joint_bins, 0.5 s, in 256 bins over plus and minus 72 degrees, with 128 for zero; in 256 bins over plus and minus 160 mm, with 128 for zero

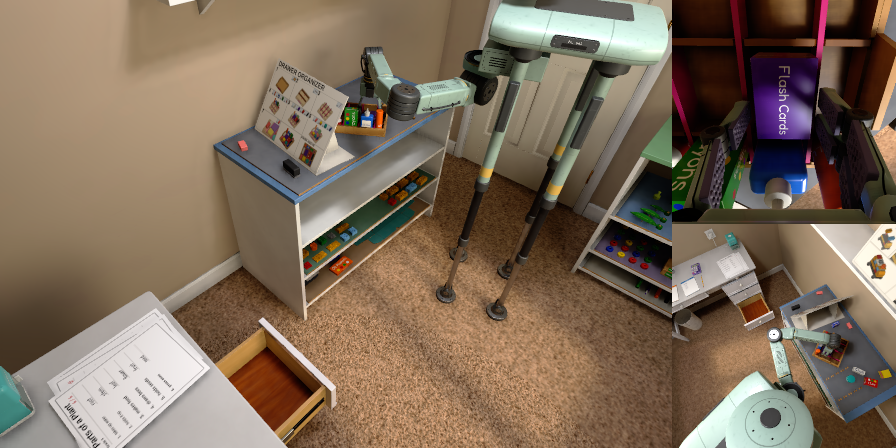R joints -65 96 86 124 83 90 15, 625 22 812, 0 0 -100, -96 -28 0, 62. Torso joints 593. Base. Camera 76 1526 1695, 30 -66 -69, -90 -43 1

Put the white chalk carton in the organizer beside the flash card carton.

150 136 112 117 113 139 166 213 128 128 128 128
